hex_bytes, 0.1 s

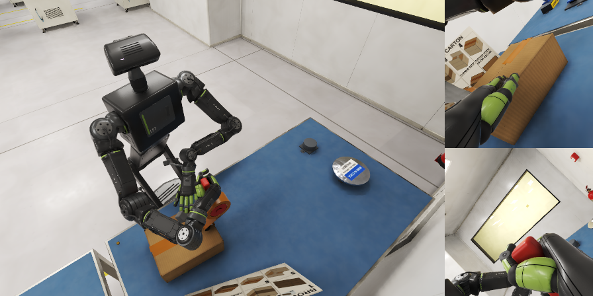R -92 677 485, -31 -4 95, 93 -23 29, 0, tips 51 67 94, 19 34 75, 5 32 75, -8 29 74, -19 28 73. L -197 978 538, 0 98 -18, 0 18 98, 30, tips 55 -104 74, 27 -143 96, 4 -154 101, -18 -147 95, -40 -123 85. Base. Camera 1851, -2 75 66, 100 3 0

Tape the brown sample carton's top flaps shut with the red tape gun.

82077E7DD800800800FFF800800800800800800800800800800800800800800800800800800800800800D7C80080080080080080080480A811800800800800800800800800800
